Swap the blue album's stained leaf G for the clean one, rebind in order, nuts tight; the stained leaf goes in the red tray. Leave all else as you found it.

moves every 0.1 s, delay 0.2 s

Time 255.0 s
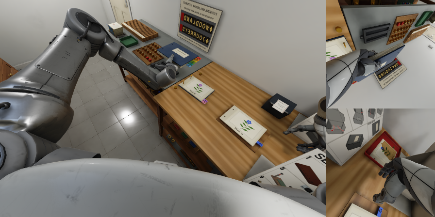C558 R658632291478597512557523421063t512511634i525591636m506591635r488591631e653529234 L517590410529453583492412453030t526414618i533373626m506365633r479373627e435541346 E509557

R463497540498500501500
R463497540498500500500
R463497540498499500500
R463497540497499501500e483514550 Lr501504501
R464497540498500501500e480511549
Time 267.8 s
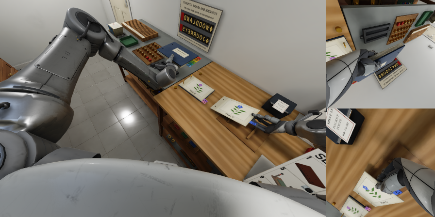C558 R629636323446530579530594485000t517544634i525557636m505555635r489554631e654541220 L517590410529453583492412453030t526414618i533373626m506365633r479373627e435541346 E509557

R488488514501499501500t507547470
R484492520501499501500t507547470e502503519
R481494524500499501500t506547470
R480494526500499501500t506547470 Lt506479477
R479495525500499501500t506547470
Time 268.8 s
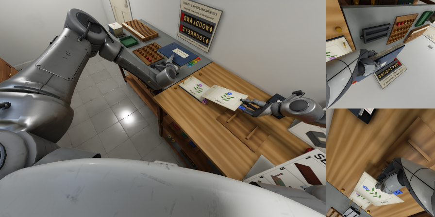C558 R614627344442527577527595487000t517544634i525557636m505555635r489554631e654543238 L517591409529453583492412453030t526414618i533373626m506365633r479372627e435541346 E509557

R479495525500499501500t506547470 Lr500504502
R480496523500499500500t506547470m500487493
R481497521500499500500t506547470
R484499517t506547470
R485499514t506547470 Lt505479478
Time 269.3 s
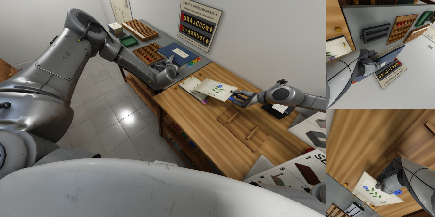C558 R604626358440527575526595486000t517544634i525557636m505555635r489554631e652545253 L517591409529453583492412453030t526414618i533373626m506365633r479373627e435541346 E509557

R490498508t506547470
Rt506547470
Rt506547470
Rt505547470
Rt505547470
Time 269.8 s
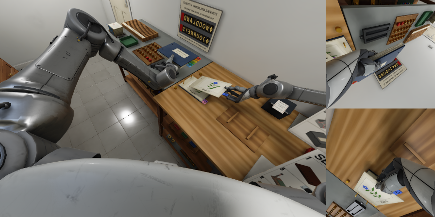C558 R598626365440528575526595486000t517544634i525557636m507555635r489554631e650547260 L518591409529453583492412453030t526414618i533373626m506365633r479373627e435541346 E509557

Rt505547470
Rt505547470
Rt505547470
Rt505547470i492468481 Lr501503502
Rt505547470
Rt505547470
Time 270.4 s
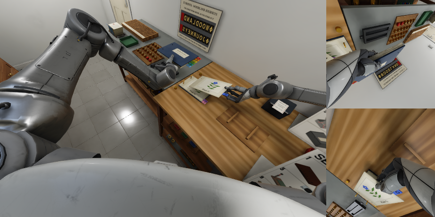C558 R598626365440528575526595486000t517544634i525557636m507555635r489554631e650547260 L518591409529453583492412453030t526414618i533373626m506365633r479373627e435541346 E509557

Rt505547470
Rt505547470 Lr500504502
Rt505547470
R494500503501500501500t505546470
R487504510502500502500t505546470
R483507515503500503500t505546470
R482507517504501503500t505546470
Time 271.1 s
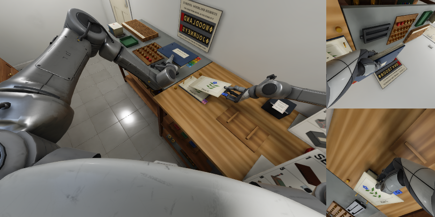C558 R597627366439526575525596487000t517543634i525557636m507555635r489554631e649547261 L517591409529453583492412453030t526414618i533373626m506365633r479372627e435541346 E509557

R482507516504501503500t505546470r500493497
R483506515504500503500t505546470
R485505513503500502500t505546470m499488493
R487504510502501501500t505546471m499488494
R489503508t505546470e492506515
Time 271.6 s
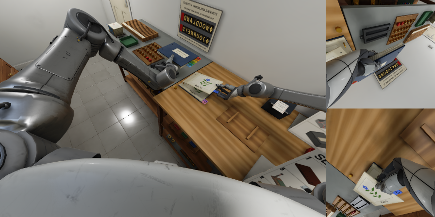C558 R588631376438518576520598493000t517543634i525556636m507555635r489554631e646556268 L518591409529453583492412453030t526414618i533373626m506365633r479372627e435541346 E509557

R491503506t505546470e493507512
R494501504t505546470e495506508
Rt505546471e497503505 Li497529508
Rt505546471
R499498498t505546471
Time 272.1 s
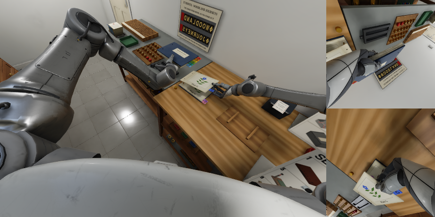C558 R584633380439517577519598494000t517543634i525556636m507555635r489554631e643558274 L518590409529453583492412453030t526414618i533373626m506365633r479372627e435541346 E509557

Rt505546471 Lr500504501
Rt505546471
Rt505546471
Rt505546471
R498499499t505546471 Lt506479477
R498501499501499501500t505546471r500492496
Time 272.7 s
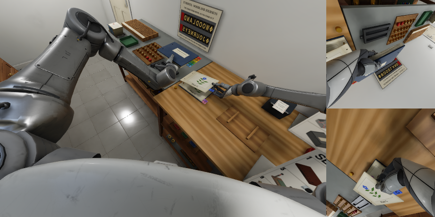C558 R585633380439517577519598494000t517543634i525556636m507555635r489554631e643558274 L518590409529453583492412453030t526414618i532373626m506365633r479373627e435541346 E509557

R499503499t505546471 Li498529508
R499504499t505546471 Lr501503502
R498504499t505546471
R498505499500500500500t504546471
R498506499t504546471
